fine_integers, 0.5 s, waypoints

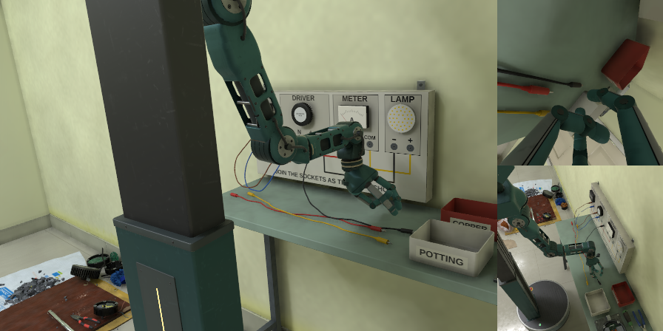R 463 -208 900, 9 -71 -70, 9 -69 72, 32, tips 0 30 107, 19 11 153, -19 11 152. Base. Camera -594 -620 1357, 73 63 -26, 63 -77 -9
46344,-20780,90020,23386,1462,665,3229,0,2996,10691,1878,1084,15278,-1878,1084,15247,0,0,0

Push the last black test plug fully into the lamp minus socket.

46211,-21348,89725,23399,1237,497,3158,0,2986,10696,1893,1093,15293,-1872,1081,15302,-3,0,0
